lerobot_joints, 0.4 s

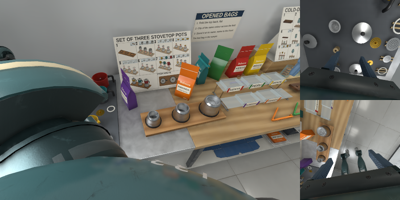R joints 121 17 -99 77 -62 97 -121, 478 -55 376, 0 0 -100, 0 -100 0, 110. L joints 79 139 -101 95 -83 70 -86, 22 666 119, 2 1 -100, -65 -76 -1, 61. Torso joints 390. Base. Head 45 47. Camera 86 56 538, 48 48 -73, 71 -71 0
{"right_j1.pos": 120.6, "right_j2.pos": 17.0, "right_j3.pos": -98.8, "right_j4.pos": 76.9, "right_j5.pos": -61.6, "right_j6.pos": 97.2, "right_j7.pos": -120.6, "right_grip.pos": 100, "left_j1.pos": 79.0, "left_j2.pos": 138.6, "left_j3.pos": -101.4, "left_j4.pos": 95.2, "left_j5.pos": -82.6, "left_j6.pos": 69.9, "left_j7.pos": -86.2, "left_grip.pos": 56, "t1.pos": 390.4, "forward.pos": 0.0, "left.pos": 0.0, "turn_left.pos": 0.0, "pan.pos": 45.0, "tilt.pos": 46.9}

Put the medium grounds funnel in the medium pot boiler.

{"right_j1.pos": 120.7, "right_j2.pos": 16.9, "right_j3.pos": -98.8, "right_j4.pos": 76.7, "right_j5.pos": -61.6, "right_j6.pos": 97.4, "right_j7.pos": -120.7, "right_grip.pos": 100, "left_j1.pos": 85.0, "left_j2.pos": 129.9, "left_j3.pos": -105.3, "left_j4.pos": 67.7, "left_j5.pos": -79.0, "left_j6.pos": 72.7, "left_j7.pos": -104.9, "left_grip.pos": 56, "t1.pos": 389.5, "forward.pos": -0.2, "left.pos": 0.1, "turn_left.pos": 0.0, "pan.pos": 45.0, "tilt.pos": 46.9}
